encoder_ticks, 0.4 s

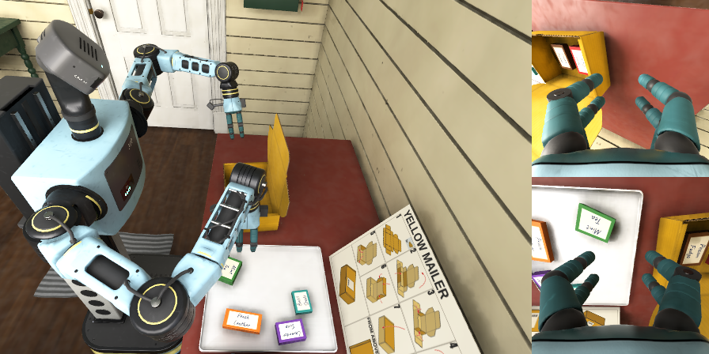R joints 87 36 -78 106 90 -100 -24, 441 -101 899, 1 1 -100, -6 100 1, 65, tips 18 -41 131, 19 40 131, -19 41 131, -19 -40 131. L joints 59 102 -53 121 116 -74 -64, 385 344 920, 19 -38 -91, -8 91 -40, 46, tips 18 31 131, 19 -31 131, -19 -31 131, -19 31 131. Torso joints 583. Base. Camera 442 -581 1594, 5 72 -69, 100 0 8
3034,2459,1164,3259,3070,912,1780,65,18,-41,131,19,40,131,-19,41,131,-19,-40,131,2715,3213,1449,3425,3368,1206,1317,46,18,31,131,19,-31,131,-19,-31,131,-19,31,131,583,0,0,2048

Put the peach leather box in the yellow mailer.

3016,2752,1161,3316,3079,936,1662,65,18,-41,131,19,40,131,-19,40,131,-19,-41,131,2742,3208,1428,3424,3362,1198,1322,46,18,31,131,19,-31,131,-19,-31,131,-19,31,131,582,0,0,2048
